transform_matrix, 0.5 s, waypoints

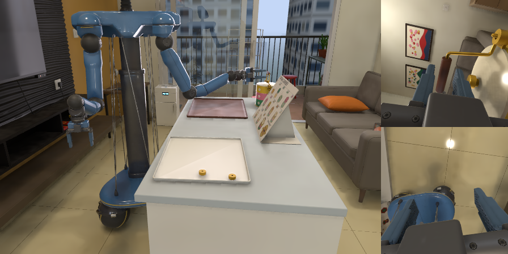R 452 -271 787, 5 0 -100, 0 -100 0, 94. L 63 889 1049, 28 96 7, 3 7 -100, 32. Base. Camera 1889 53 1361, -93 16 -34, 18 98 -1
right matrix: 0.999 0.002 0.050 0.452 0.002 -1.000 -0.002 -0.271 0.050 0.002 -0.999 0.787; gripper: 0.094
left matrix: 0.960 0.032 0.278 0.063 -0.280 0.068 0.958 0.889 0.012 -0.997 0.074 1.049; gripper: 0.032
base: 0.000 0.000 0.000

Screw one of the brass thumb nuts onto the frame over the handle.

right matrix: 0.999 0.002 0.050 0.452 0.002 -1.000 -0.002 -0.272 0.050 0.002 -0.999 0.787
left matrix: 0.965 0.045 0.259 0.065 -0.261 0.037 0.965 0.852 0.034 -0.998 0.047 1.046; gripper: 0.038
